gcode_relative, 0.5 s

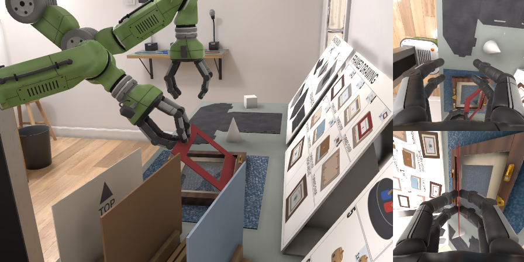R 481 21 103, 74 7 -67, -66 -8 -74, 0, tips 19 -6 146, 18 8 146, -18 7 146, -18 -7 146. L 429 263 147, 0 0 -100, 100 8 0, 54, tips 18 35 146, 18 -35 147, -18 -35 146, -18 35 146. Base. Camera 725 -710 383, -26 91 -33, 96 26 -4

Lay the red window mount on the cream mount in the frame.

T1 G91 G1 X12.2 Y2.9 Z18.7 A-0.5 B8.1 C-1.2 S18.1
T1 M100 (thumb) 0.0 -11.0 0.7
T1 M100 (index) 0.0 11.0 0.1
T1 M100 (middle) 0.0 11.3 0.4
T1 M100 (ring) 0.0 -11.6 0.0
T2 G91 G1 X0.1 Y0.3 Z-0.2 A0.0 B0.0 C0.0 S53.8
